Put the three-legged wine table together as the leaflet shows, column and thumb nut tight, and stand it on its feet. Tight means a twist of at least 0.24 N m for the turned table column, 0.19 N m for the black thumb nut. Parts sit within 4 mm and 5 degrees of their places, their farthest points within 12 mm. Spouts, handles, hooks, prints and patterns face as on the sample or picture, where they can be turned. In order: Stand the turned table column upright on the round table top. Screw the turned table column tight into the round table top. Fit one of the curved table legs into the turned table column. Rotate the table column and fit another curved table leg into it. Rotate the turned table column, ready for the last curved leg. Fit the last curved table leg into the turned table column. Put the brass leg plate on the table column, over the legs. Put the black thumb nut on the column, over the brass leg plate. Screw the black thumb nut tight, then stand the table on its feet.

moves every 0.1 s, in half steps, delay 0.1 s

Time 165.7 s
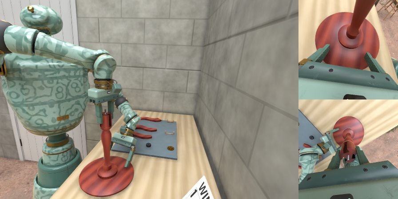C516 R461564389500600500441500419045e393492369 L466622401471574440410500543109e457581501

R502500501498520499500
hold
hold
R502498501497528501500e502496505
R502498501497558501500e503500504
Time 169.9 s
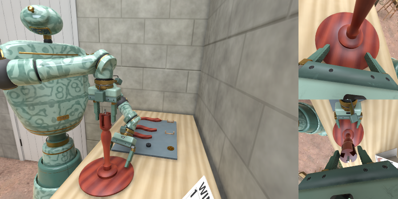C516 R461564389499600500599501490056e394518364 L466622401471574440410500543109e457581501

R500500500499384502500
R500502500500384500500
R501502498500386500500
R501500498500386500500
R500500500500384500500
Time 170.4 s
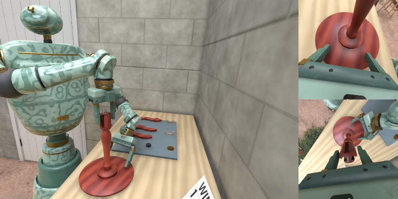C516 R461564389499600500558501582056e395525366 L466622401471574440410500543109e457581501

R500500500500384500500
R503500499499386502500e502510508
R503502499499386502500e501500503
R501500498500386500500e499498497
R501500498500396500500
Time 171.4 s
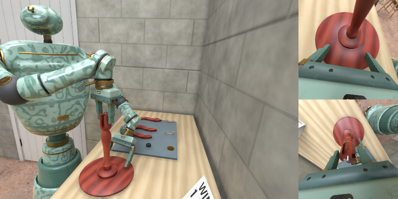C516 R461564389500600499418501558056e395532369 L466622401471574440410500543109e457581501

R502500501499536502484
R502498501502574501500
R503498499502600501500
R501500503501608498500
R501500503501586498500
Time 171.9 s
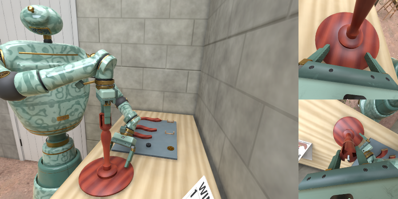C516 R461564388499600499461500592043e395528367 L466622401471574440410499543109e457581501

R501500503500558500496
R501500503500542500500
R501500503500538500500
R503500504500538500500
R503498504500544500500
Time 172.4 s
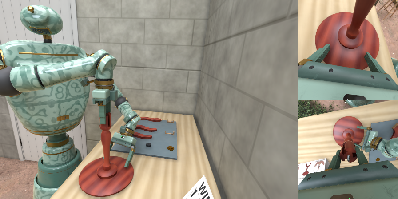C516 R461564388499600500510500599043e395524365 L466622401471574440410500543109e457581501

R503498504500570500500
R503500504501600498500
R503500504501614498500
R504498505501618498500
R504498505499618497500
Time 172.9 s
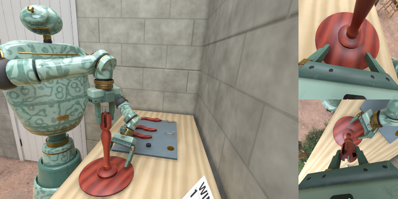C516 R461564388499600500578501562043e394518364 L466622401471574440410500543109e457581501

R504498505499618497500
R504500505499618497500
R504500505499618497500
R504498505499618497500
R505498503499618497500
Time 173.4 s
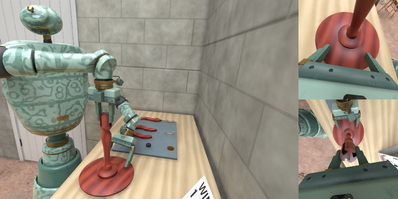C516 R461564388499600500592501460043e393510363 L466622401471574440409500543109e457581501

R505498503499618497500
R505498503499620497500
R505498503498620499500
R503498502498618499500
R503498502498618499500
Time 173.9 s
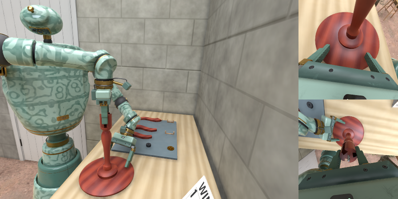C516 R461564389499600500496500400043e393500365 L466622401471574439409500542109e457581501

R503498502498618499500e503460520
R502498501498618499500
R502498501498614499500e501474514
R502498501497586501500
R502498501497556501500
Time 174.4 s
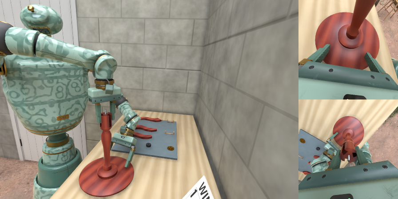C516 R461564389499600500417499444043e394493369 L466622401471574439410500543109e457580501

R500498500497542501500e500494504
R500498500497540501500e503506499
R500498500497538501500
R500498500497544501500
R502498501497570501500e500496504
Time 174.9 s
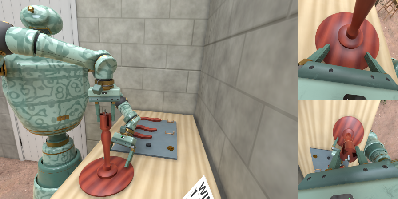C516 R461564389499600500401499485043e394492369 L466622401471574440410500543109e457581501

R500500500499598502500
R500500500500604500500
R501500503500590500500
R501500503499554502500
hold
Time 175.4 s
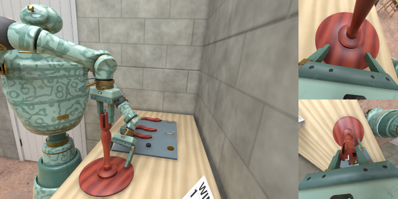C516 R461564388499600500418500557043e394489372 L466622401471574440410500543109e457580501

hold
hold
R499500502499462502513
R499500502499424502500
R501500498499398502500
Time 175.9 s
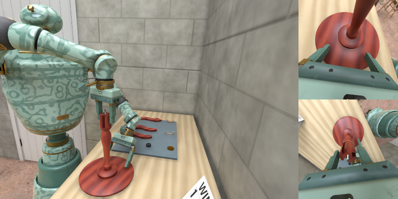C516 R461564389499600499410500543056e394489371 L466622401471574440410500543109e457580501

R502500497500386500500e496526482
R502500497500382500500
R500502500499380502500
R500500500499380502500
R501500498499380502500
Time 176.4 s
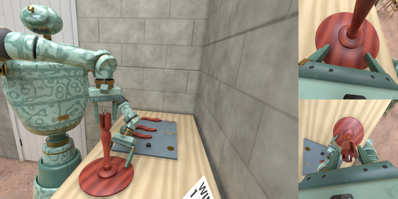C516 R461564389499600499417499444056e394497367 L466622401471574440410500543109e457580501

R501500498500380500500
R501502498500380500500
R501502498499380502500
R501502498499380502500
R500502500499380502500
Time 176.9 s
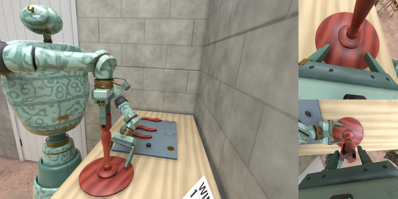C516 R461564388500600499513499401056e393507364 L466622401471574440410500543109e457580501

R500500500499380502500
R500500500499380502500
R502500501500380500500
R503502499500380500500
R501502498499380502500
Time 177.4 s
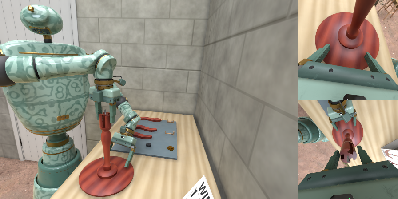C516 R461564389500600500594500466056e394515363 L466622401471574440410500543109e457580501

R500502500499380502500
R500500500500380500500
R500500500500380500500
R501500498499380502500
R500502500499380502500
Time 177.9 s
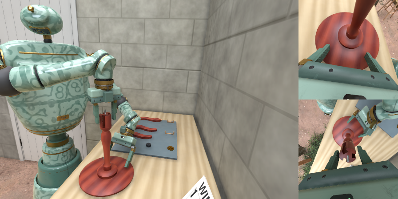C516 R461564389500600500573500568056e394523365 L466622401471574440410500543109e457580501

R500502500500380500500
R501500498500380500500
R503500499499380502500e503516511
R502502501499380502500e503504504
R501500498499382502500
